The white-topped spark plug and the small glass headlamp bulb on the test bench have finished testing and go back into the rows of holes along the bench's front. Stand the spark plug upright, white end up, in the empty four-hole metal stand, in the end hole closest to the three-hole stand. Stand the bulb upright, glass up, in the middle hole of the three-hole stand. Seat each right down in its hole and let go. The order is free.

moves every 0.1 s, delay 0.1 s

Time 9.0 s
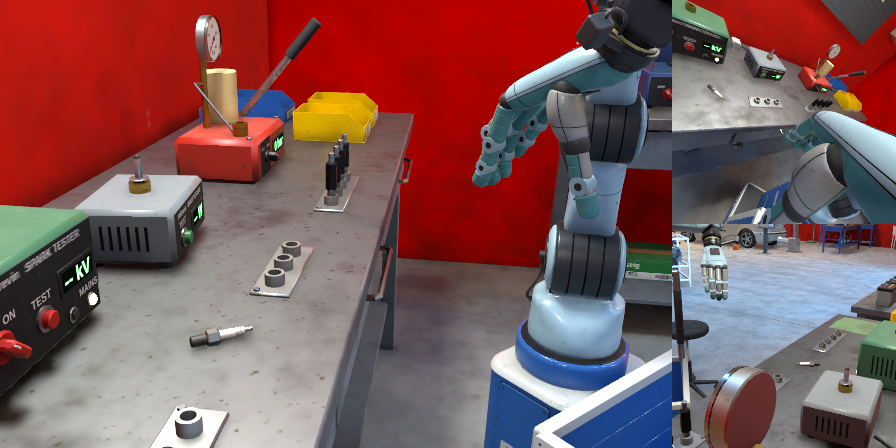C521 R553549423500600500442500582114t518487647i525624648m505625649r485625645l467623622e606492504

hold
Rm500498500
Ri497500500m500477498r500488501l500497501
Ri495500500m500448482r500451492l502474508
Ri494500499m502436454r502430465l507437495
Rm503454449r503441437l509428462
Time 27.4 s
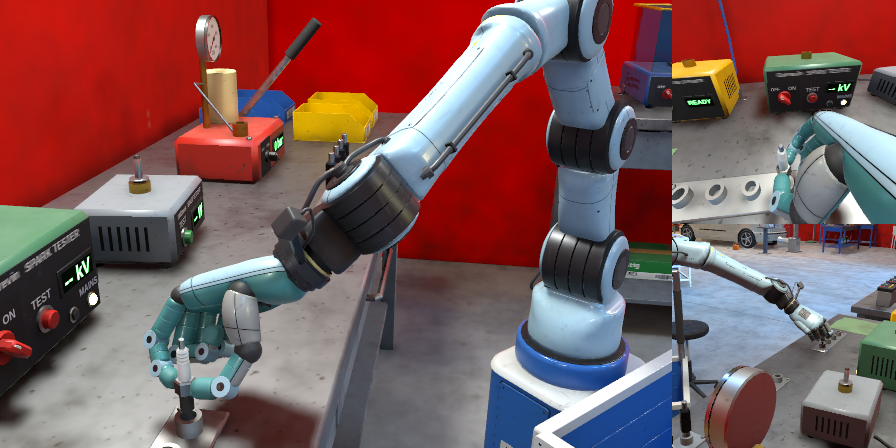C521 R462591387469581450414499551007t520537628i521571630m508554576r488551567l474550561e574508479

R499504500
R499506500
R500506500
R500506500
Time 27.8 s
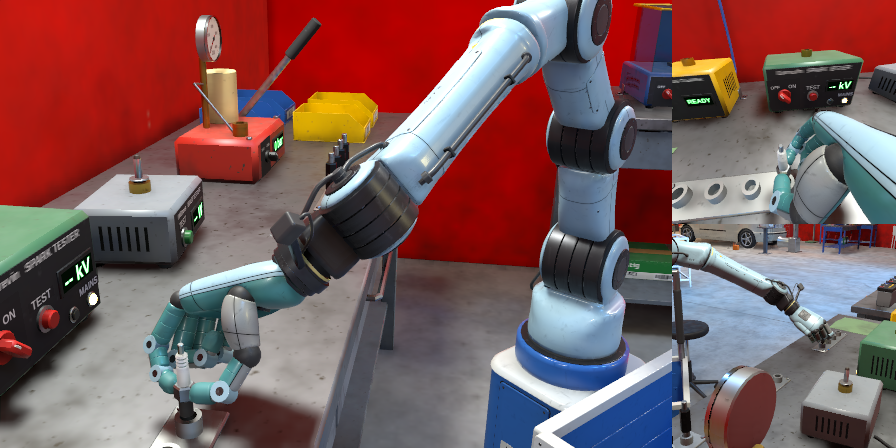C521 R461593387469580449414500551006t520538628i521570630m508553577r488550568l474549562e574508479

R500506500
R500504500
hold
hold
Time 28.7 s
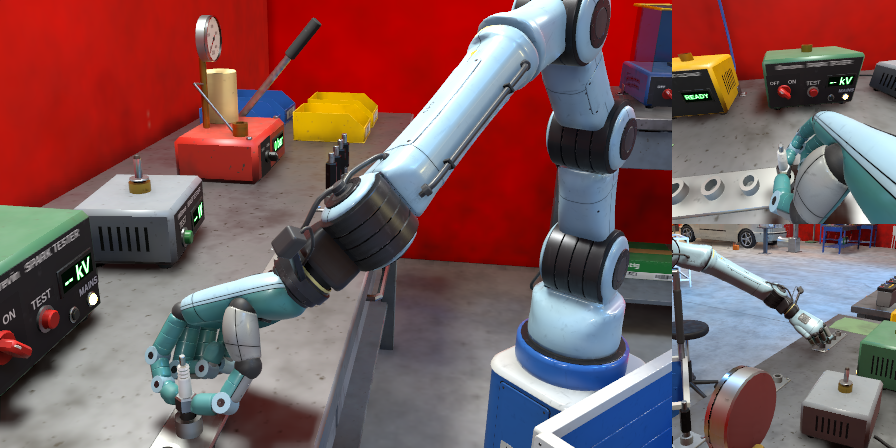C521 R461596387469580449414500551006t520538628i521570630m508553577r488550568l474549562e573509478

R500506500
R500504500t500503499i500497499
Rt500501500i500499500
Rt500499500i500501500
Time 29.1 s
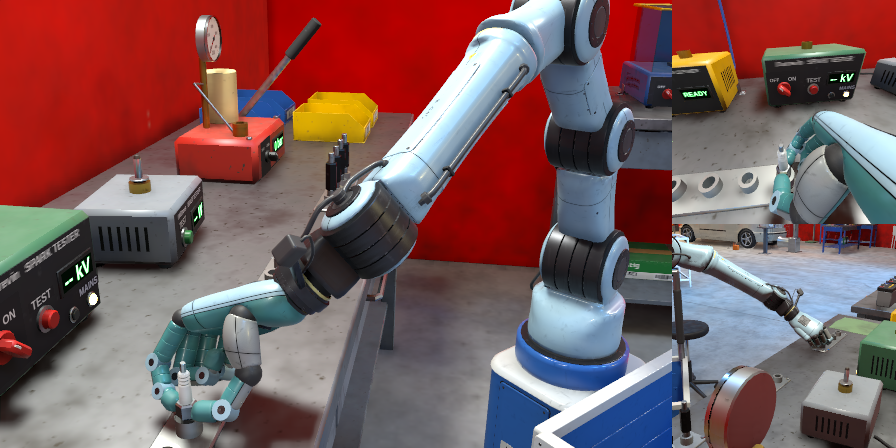C521 R461598387469580449414500551006t520538628i521570630m508553577r488550568l474549562e573509478

hold
Rt500499500i500501500
Rt500499500i500501500
Rt500496500i500503500
Rt500493500i499508500m500499503r500499502l500499502
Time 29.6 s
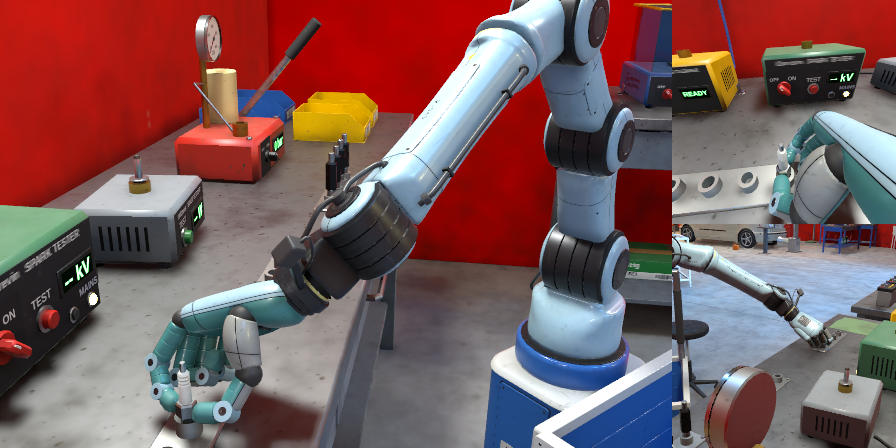C521 R461598387469580449414500551008t520536628i521572630m508553577r488550568l474549562e573509478

Rt500495500i499506499m500499507r500499505l501498503
Rt500499500m500500507r500499504l501497504
Rt500502500m500500507l501498504
Rm500500505r500500502
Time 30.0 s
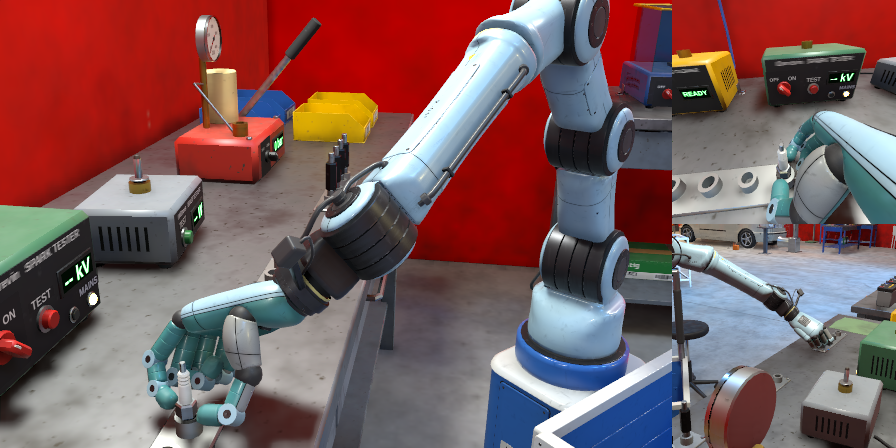C521 R461598387469580449414500551017t520531628i520579629m508552584r488549573l475546566e572509478

Rt500502500r500500502l501500502
Rr500500502l501500502
Rr500500502
Rr500500502l500500502
R501498501r500500502l500501501
R502489503r500500502l500501501
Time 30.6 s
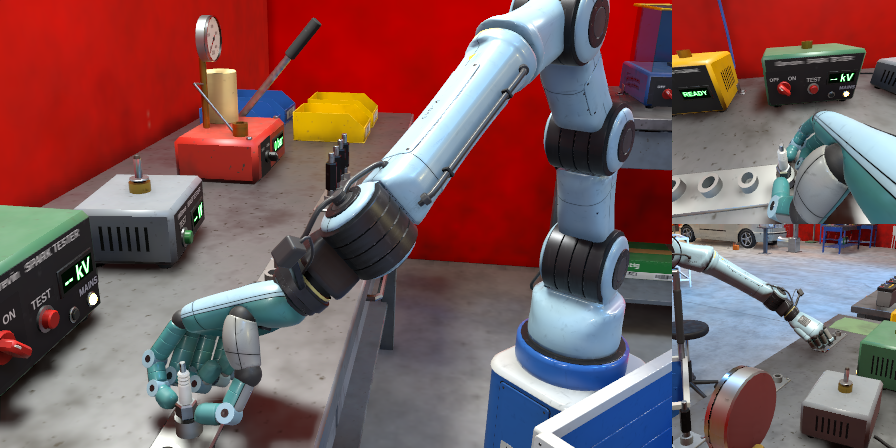C521 R461598387469580449414500551014t520533628i520579629m508552588r488549576l475545570e572509478

R503478505r500499502l500501501
R504467509
R504462513
R499462523502499499500
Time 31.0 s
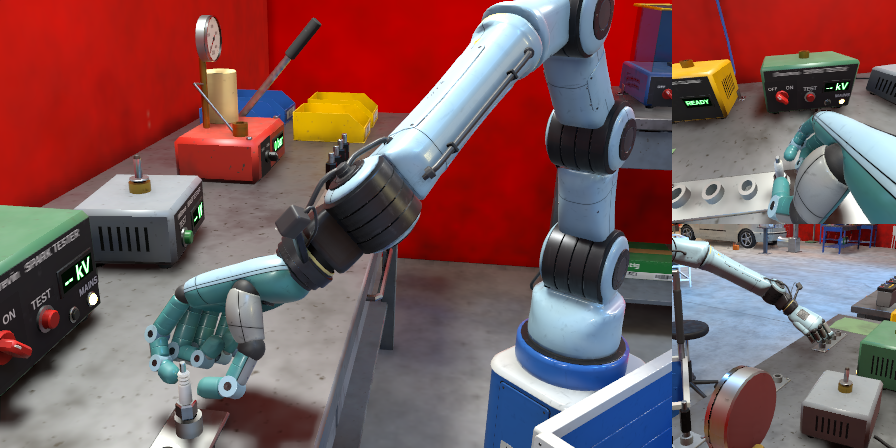C521 R462590389469580449414500551014t520533628i520579629m508552588r488548579l474547571e575507480

R492464534504499497500
R485470544508498495500
R480476550512498493500
R478479553515498491500
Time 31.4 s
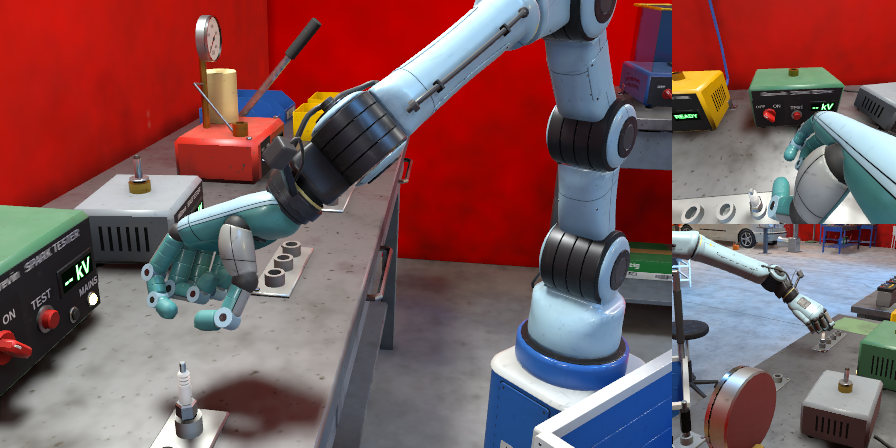C521 R460579399472583452413500550014t520533628i520579629m508552588r488548579l474547571e578502488

R477480555517497490500
R477480555518497490500
R477480555519497491500
R477480554519497491500
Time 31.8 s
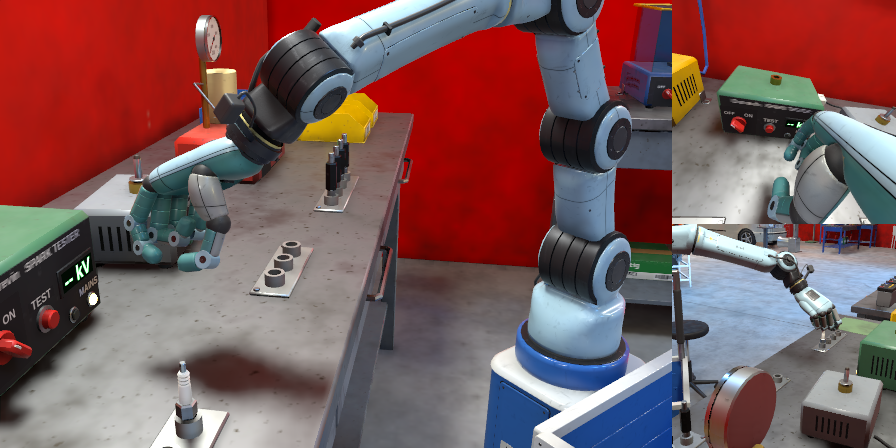C521 R452572422485594470412500547014t520533628i520579629m508552588r488548579l474547571e575501493

R476481554519497491500
R476481554519498491500
R476481555519498491500
R477481555519498491500
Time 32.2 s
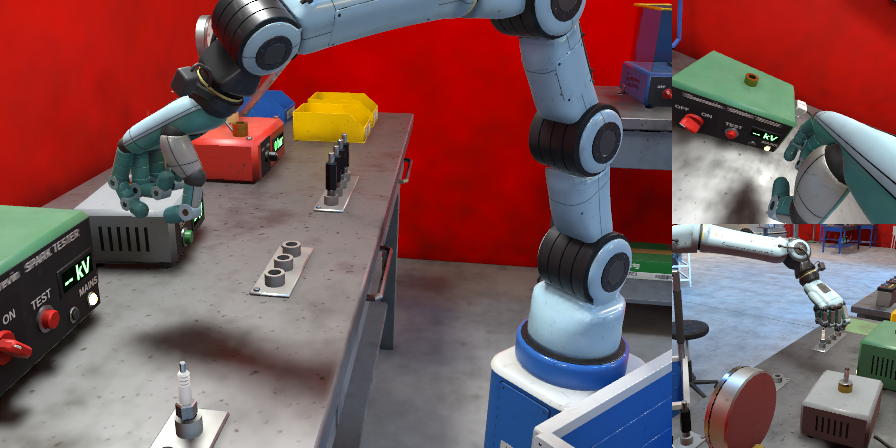C521 R445566440495599489410500544014t520533628i520579629m508552588r488548579l474547571e569502494

R476481555519497491500
R476481554519497492500
R476481554520497492500
R476481554520497492500
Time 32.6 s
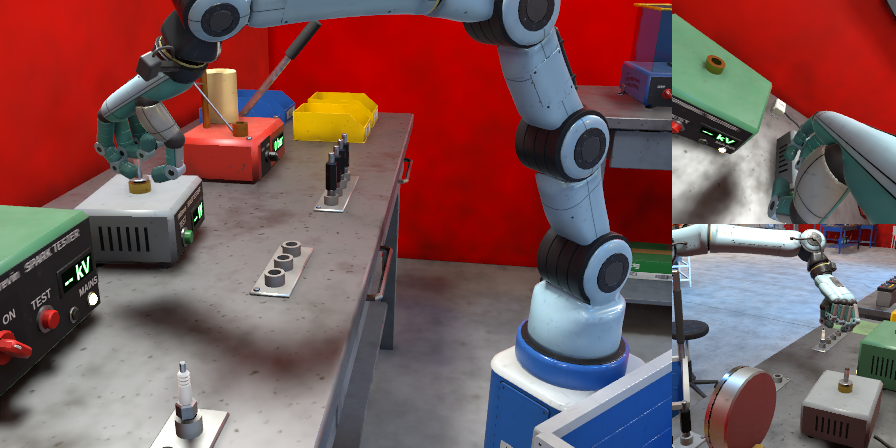C521 R436558463507599514408501540014t520533628i520579629m508552588r488548579l474547571e560505495

R476482555520498492500
R476482555519498493500
R477484553519497493500
R477489552518497494500
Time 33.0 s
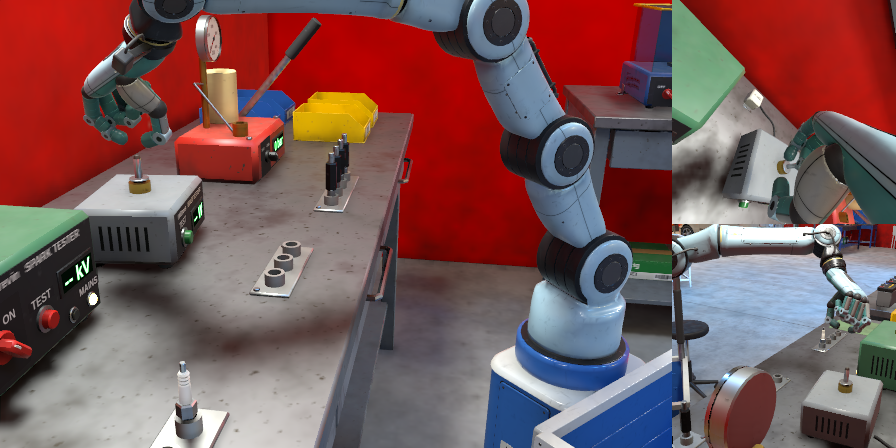C521 R428551483515592536407501537014t520533628i520579629m508552588r488548579l474547571e550510495

R478496550516498495500
R480508547512499497500
R483517540508499498500
R488522530
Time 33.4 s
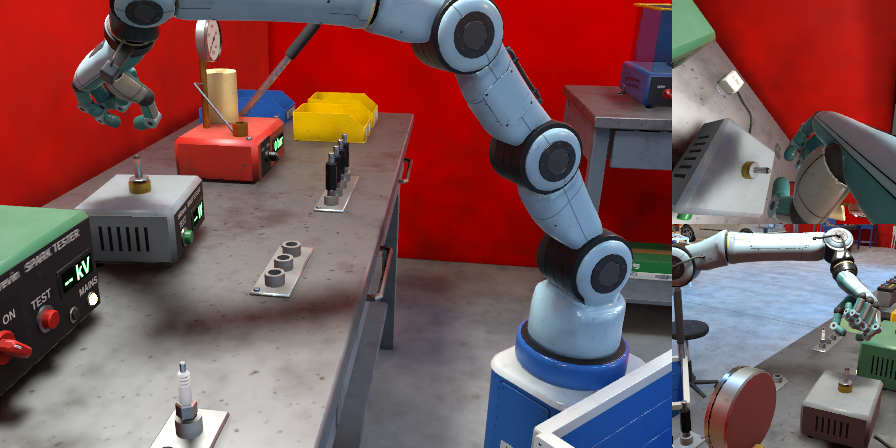C521 R421550501520584551406500535014t520533628i520579629m508552588r488548579l474547571e542514497

R492521520
R496514511
hold
hold
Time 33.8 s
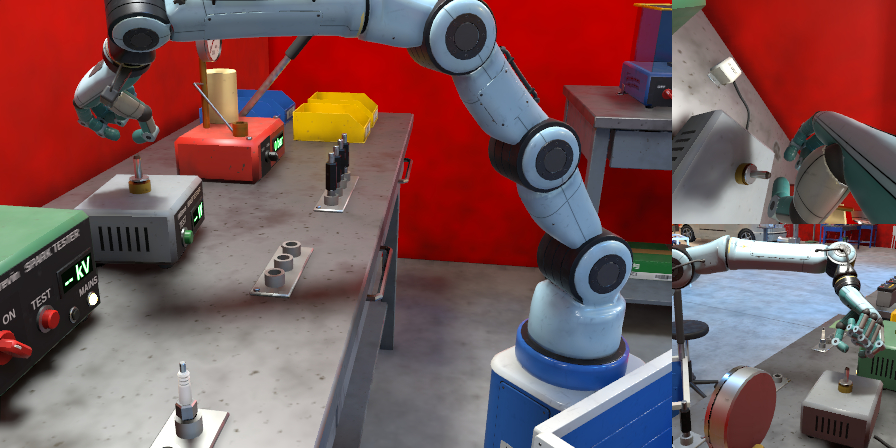C521 R418557508520582553406500535014t520533628i520579629m508552588r488548579l474547571e541515500

R500500500
hold
R500501500
R501508502
R502515505
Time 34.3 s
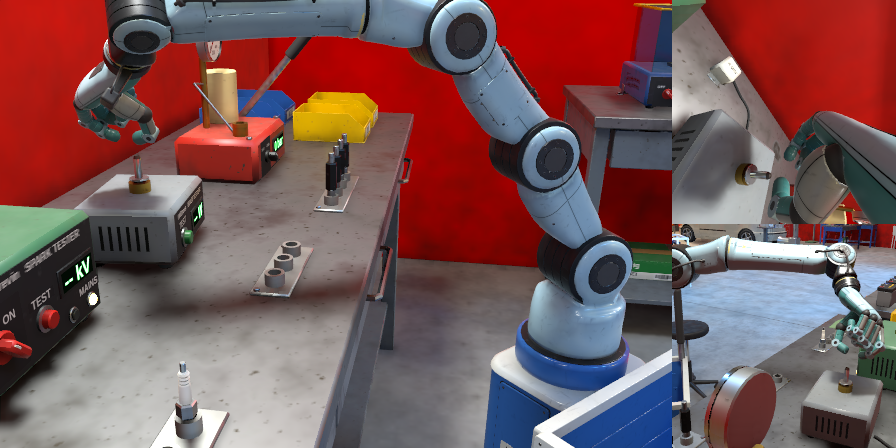C521 R418557508520582553406500535014t520533628i520579629m508552588r488548579l474547571e541515500

R503521508
R503523508
R503521507
R502518506
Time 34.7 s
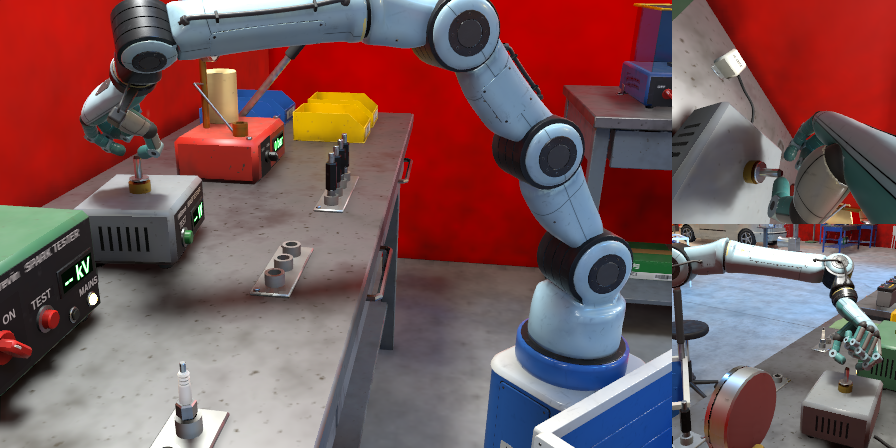C521 R419563510520582554406500535014t520533628i520579629m508552588r488548579l474547571e542514501

R502514505
R502511504
R502507503
hold
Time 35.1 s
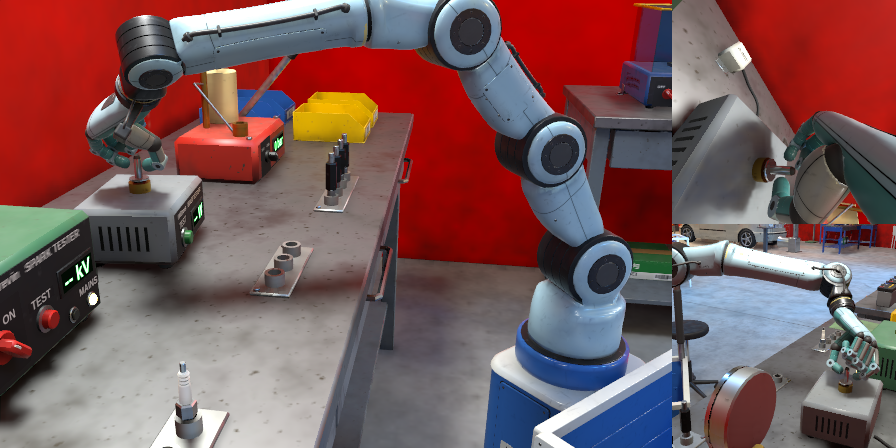C521 R420570512520582553406500535014t520533628i520579629m508552588r488548579l474547571e543514502

R500501500
Rt500501500i500499500
Rt501505500i501495500
hold
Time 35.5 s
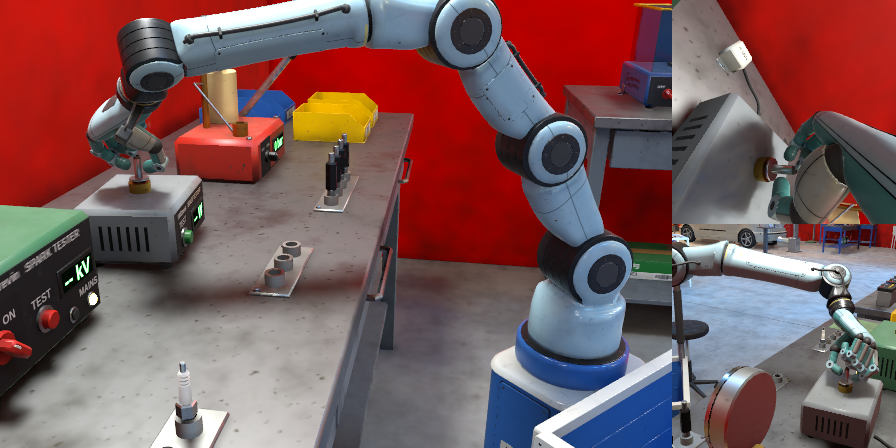C521 R420570513520582553406500535014t520533628i520579629m508552588r488548579l474547571e543513503

Ri500495500
Ri500495500
hold
Rt500501500i501495500
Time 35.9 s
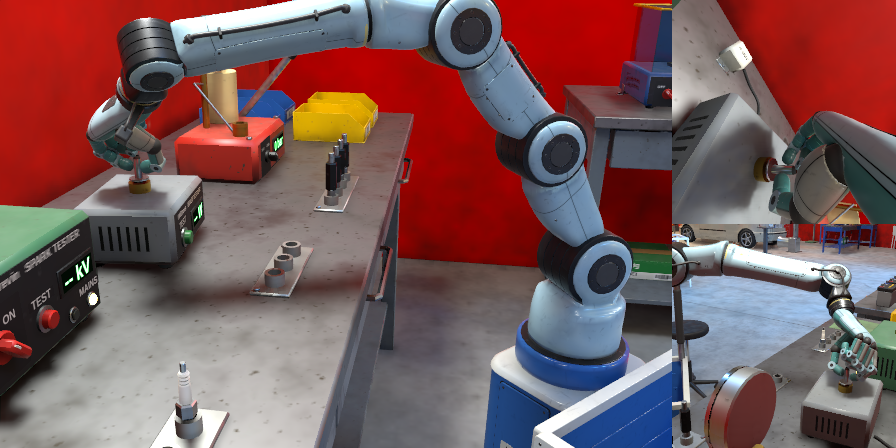C521 R420570513520582553406500535006t521538628i521573630m508551587r488548579l474547571e543513503

Rt500502500i501495500
Rt500503500i501495500
Rt499504500i500495500
Rt500501499i500499499
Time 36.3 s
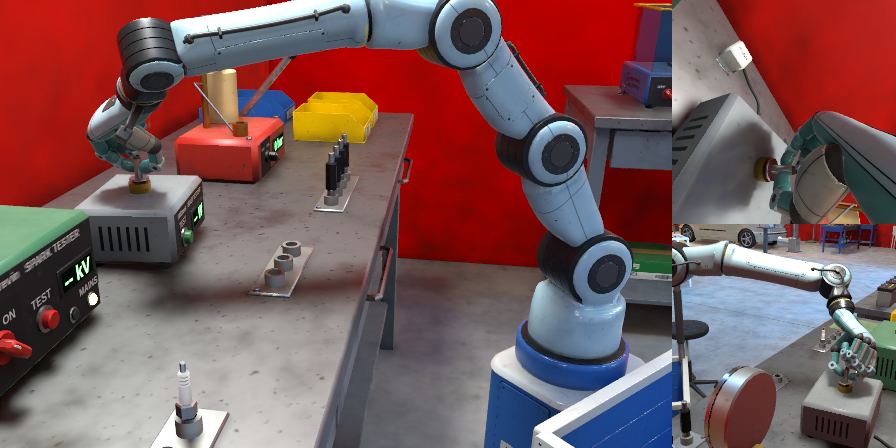C521 R420570513520582553406500535002t521540628i522567630m508551588r488548579l474547571e543513503

Rt500503498i500498498m500500499r500500498l500500498
R500499500t501505497i501496497m500500496r500500496l501500497
R500495500t500503498i500497498
R500490500t501504499i501496499m500500496r500500496l501501497
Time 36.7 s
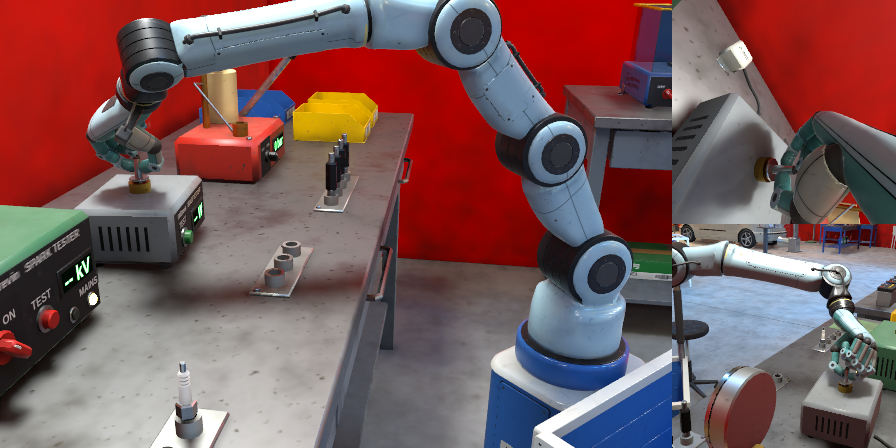C521 R420570513520582553406500535001t521541628i522566629m508552585r488548576l475547569e543514502

R500486500t500502500i500498500m500500496r500500497l501501497
R500484500r500501497l500500497
R501482501t500502499i500497499m500501498l500501498
R501481501r500502499
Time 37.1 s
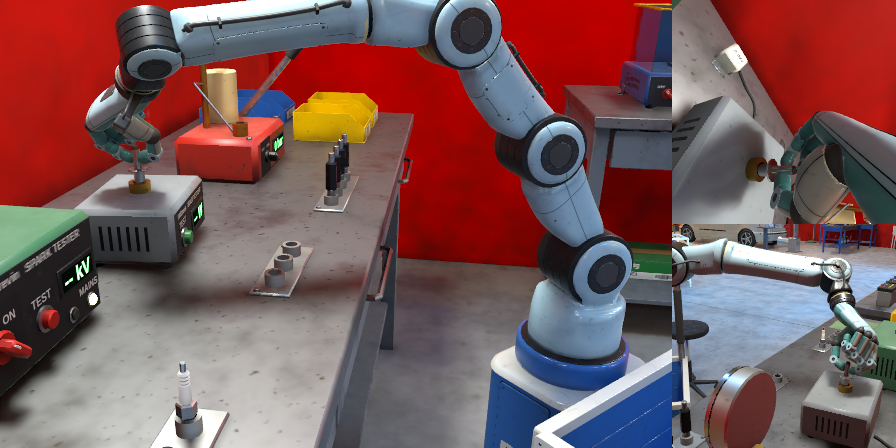C521 R420565512520582553406500535001t521540628i522567630m508552581r488548572l475547565e543513502

R500486500
hold
hold
hold
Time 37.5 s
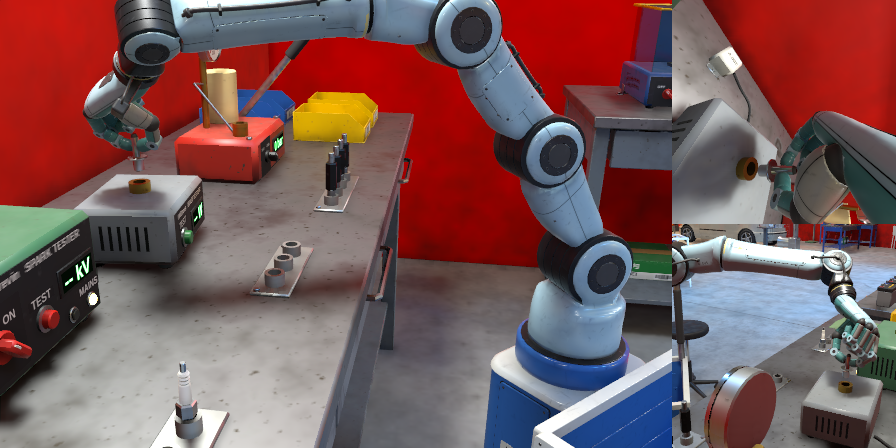C521 R420561513520582553406500535001t521540628i522566630m508553580r489550572l475548564e543513503

hold
R511500496
R523500491500501500500
R539499484500502501500
R550501480500504501500
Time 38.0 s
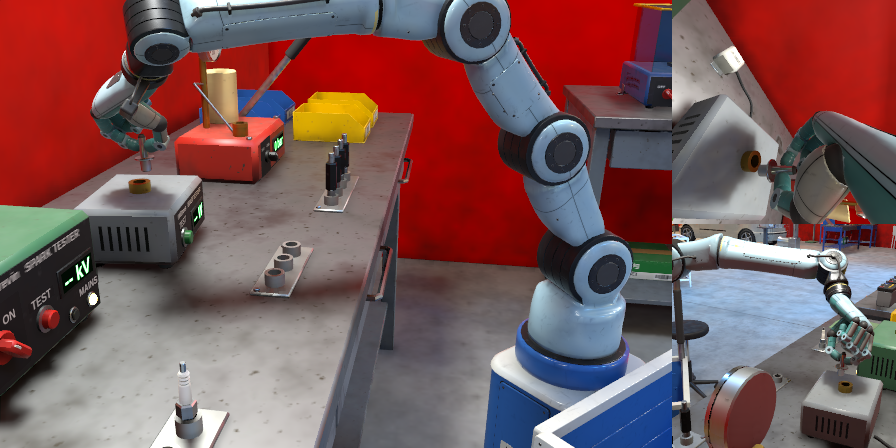C521 R423561511520582553406500535001t521540628i522566630m508553580r489550572l475548564e546511502

R557502477500505501500t501503499i501497498
R560505476500506501500t501504499m500500499r499500499
R560509475500506501500t501504498i501496497m500500498r499500498l500500499
R560513476500506501500t500505498m500500497r499501497l500501498
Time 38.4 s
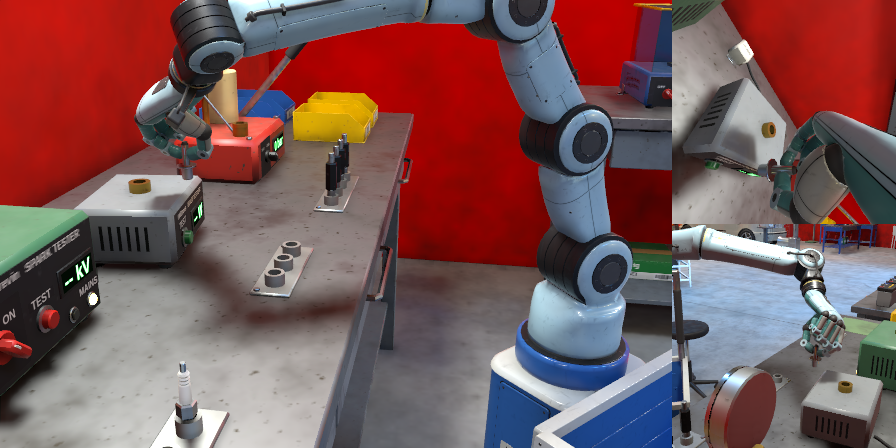C521 R444563503521583552409498541001t521540628i522566630m508553580r488550571l475548564e561504502

R558518476500506501500i500495497m500501497r500501497l500501497
R557523477500506500500i501495498m500501497r500501497
R554528478500506500500t501505498r500501498
R549532480500506500500l500500499
